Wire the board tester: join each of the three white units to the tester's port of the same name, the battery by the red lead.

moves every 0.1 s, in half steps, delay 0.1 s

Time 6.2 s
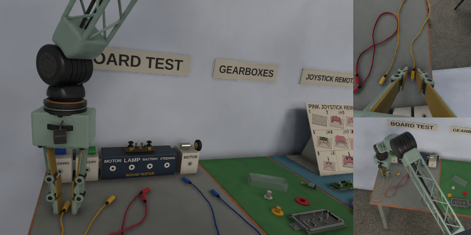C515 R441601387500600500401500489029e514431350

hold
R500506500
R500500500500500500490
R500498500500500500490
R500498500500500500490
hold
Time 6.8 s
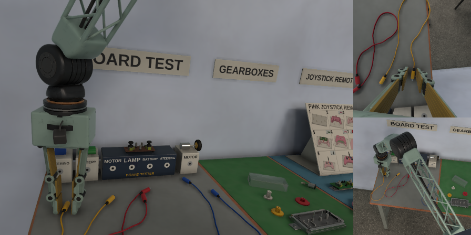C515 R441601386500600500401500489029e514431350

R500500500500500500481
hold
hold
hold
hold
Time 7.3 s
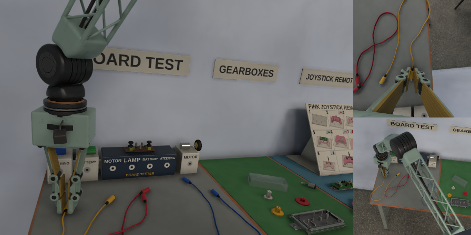C515 R441601386500600500401500489011e514431350

hold
R499486502
R496474505500498500500
R488466516500492500500
R475470532500486500500
R459478556498478499500
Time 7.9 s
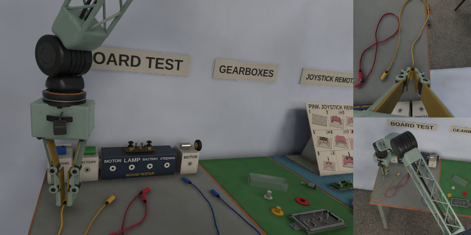C515 R440596389500600500401500485011e515429349

R450486571500474500500
R450494571500478500500
R459494560501484503500
R473496547503490504500
R486502529503494504500
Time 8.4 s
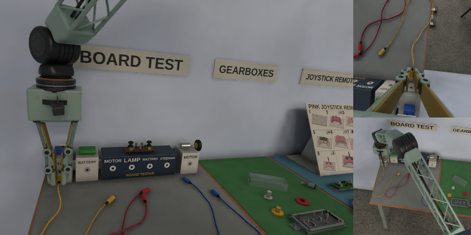C515 R428592404502600499405501468011e512440357

R493500514
hold
hold
hold
hold
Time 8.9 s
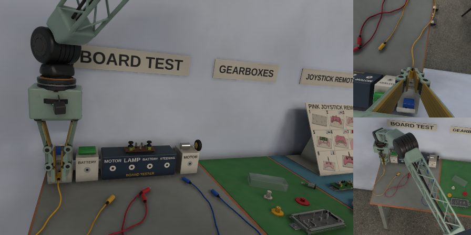C515 R427592407500600500406500466011e512442359

R497500505
R495502511
R493502514502500501500
R495502515
R496500513504500502500
R495500515
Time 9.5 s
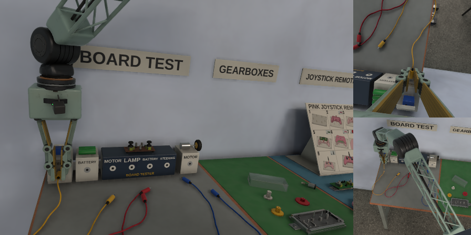C515 R426593409500600500406500466011e511444360

hold
hold
hold
R494500517505500503500
R491500522
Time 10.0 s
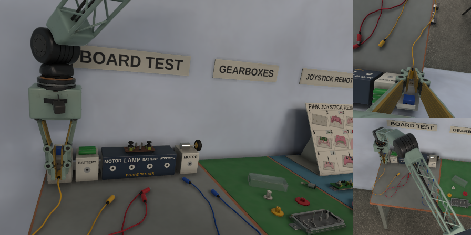C515 R426593410500600500406500467011e511444360

R489500528507500504500
R487500531
hold
hold
R492500516505498504500
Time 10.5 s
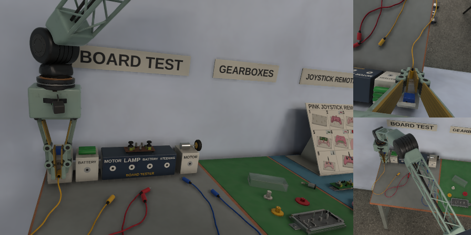C515 R425593411501600501406501467011e511445360

R496500509503500504500
R498500504501500503500
R501500498500500500500
R501500498
hold
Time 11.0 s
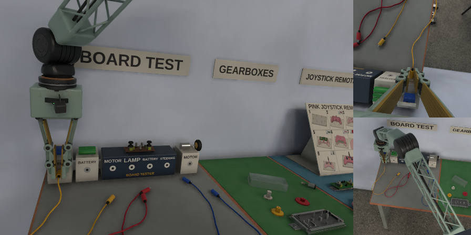C515 R425593411500600500406500467011e512444361

hold
R503500499500500500519
hold
hold
hold
hold
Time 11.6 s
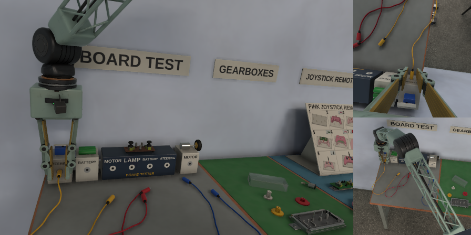C515 R426593411500600500406500467030e512444360

hold
R502492496
R502478492
R511464486
R528464485
R556474485
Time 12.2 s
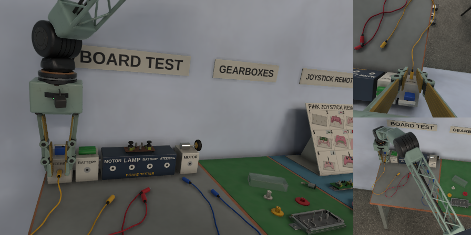C515 R427588409499600500406500466030e513440359

R583490489498502499500
R605504491498504499500
R613510493
R614512491499502497500
R613514493498502495500
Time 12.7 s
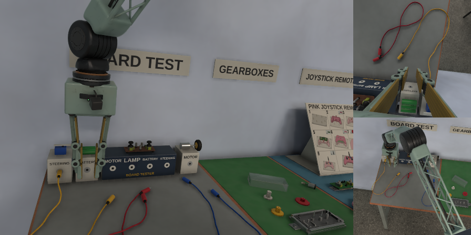C515 R451587406498600501405498468030e524424359

R614516491498502495500
R614516491497504496500
R609514491
R595512493
R576512495498502495500
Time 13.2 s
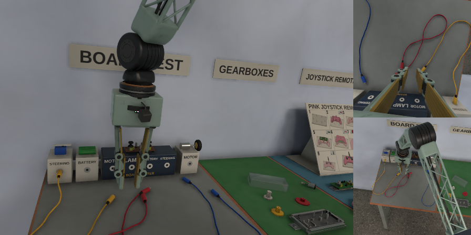C515 R479591404498600500404498470030e536412362

R551508496
R528504498
hold
hold
hold
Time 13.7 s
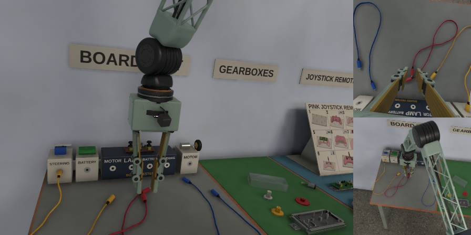C515 R489592404499600500404499471030e541409363

hold
hold
R500510500500500500491
R501522498
R501534498500498500500
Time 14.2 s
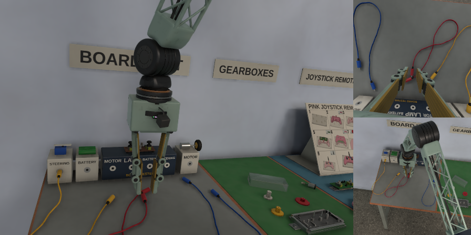C515 R489593403500600500404500471030e540410363

R499538497
R498532499
R500522500
R500508500
hold
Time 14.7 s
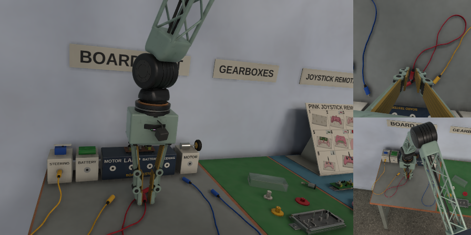C515 R489601403500600499404500470021e537415366

hold
R500500500500500500479
hold
hold
hold
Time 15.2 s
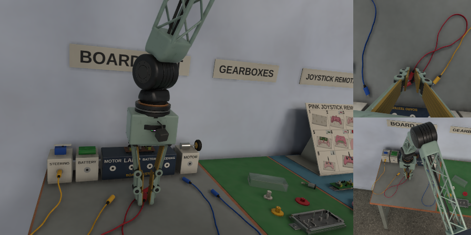C515 R489601403500600499404500470013e536415366

hold
hold
hold
hold
R501486498
R498472499
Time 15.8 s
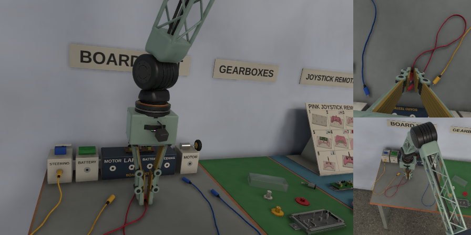C515 R489601403500600499404500470011e536415366

R487464500
R467468504500498500500
R438480508
R416490512501498498500
R401498516500498500500
